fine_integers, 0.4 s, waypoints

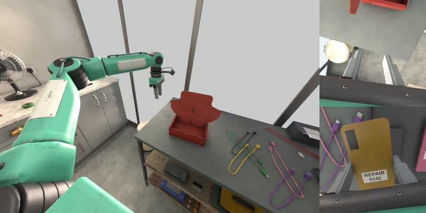R 563 -507 112, 0 -1 -100, 5 -100 1, 71. L 666 304 226, 1 -8 -100, -100 -3 0, 40. Base. Camera 134 37 547, 74 36 -56, 44 -90 0
56333,-50695,11250,31299,737,-30,7073,66588,30392,22639,22133,-21512,927,3994,0,0,0

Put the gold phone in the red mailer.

58721,-35451,11986,30455,7481,16,6674,66616,30455,22596,22134,-21511,927,3994,-1,-6,-2
